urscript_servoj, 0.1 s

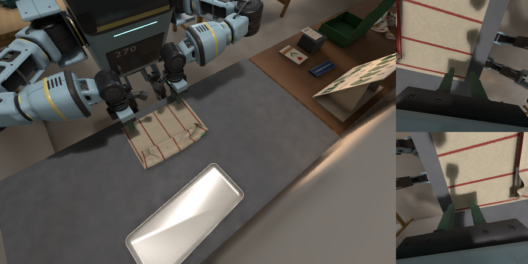R joints 121 50 -96 132 -90 87 -8, 370 -189 43, 0 -1 -100, 100 0 0, 35. L joints 125 20 -100 120 -87 79 10, 362 31 42, 0 -1 -100, -100 0 0, 35. Torso joints 408. Base. Camera 814 -209 660, -37 31 -88, 58 81 5
servoj([2.1061, 0.8685, -1.6808, 2.3079, -1.5709, 1.5098, -0.1337]) # right
rq_move(175) # right
servoj([2.1814, 0.3467, -1.7434, 2.1014, -1.5117, 1.3844, 0.1677]) # left
rq_move(173) # left
set_torso([0.408])
set_base([0.000, 0.000, 0.0000])

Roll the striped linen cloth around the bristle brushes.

servoj([2.0885, 0.8688, -1.6906, 2.3093, -1.5949, 1.4998, -0.1325]) # right
servoj([2.1659, 0.3422, -1.7553, 2.0845, -1.5301, 1.3768, 0.1551]) # left
